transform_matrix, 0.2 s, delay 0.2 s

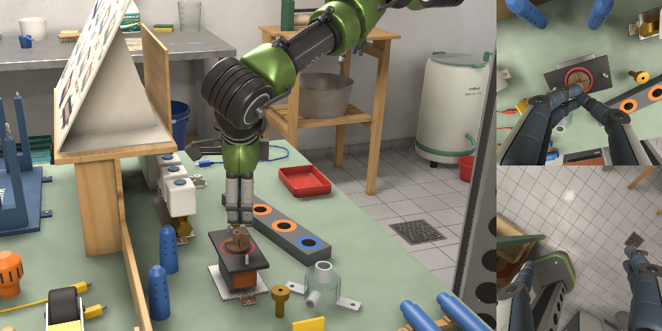R 327 -441 172, 16 -7 -99, -24 -97 3, 126, tips 0 -75 146, 12 74 147, -12 74 147. L 359 624 123, 0 0 -100, 22 -97 0, 0, tips 0 3 145, 12 -5 146, -12 -4 146. Base. Camera 121 1376 548, 27 -88 -39, -96 -29 1
right matrix: 0.958 -0.238 0.159 0.327 -0.230 -0.971 -0.065 -0.441 0.170 0.026 -0.985 0.172; gripper: 0.126; thumb: 0.000 -0.075 0.146; index: 0.012 0.074 0.147; middle: -0.012 0.074 0.147
left matrix: 0.974 0.225 -0.003 0.359 0.225 -0.974 0.001 0.624 -0.003 -0.002 -1.000 0.123; gripper: 0.000; thumb: 0.000 0.003 0.145; index: 0.012 -0.005 0.146; middle: -0.012 -0.004 0.146
base: 0.000 0.000 0.000

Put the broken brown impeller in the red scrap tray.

right matrix: 0.958 -0.238 0.160 0.327 -0.230 -0.971 -0.066 -0.441 0.171 0.026 -0.985 0.172
left matrix: 0.884 0.468 -0.006 0.359 0.468 -0.884 -0.002 0.625 -0.006 -0.001 -1.000 0.121; gripper: 0.039; thumb: 0.000 0.033 0.146; index: 0.012 -0.032 0.147; middle: -0.012 -0.031 0.147
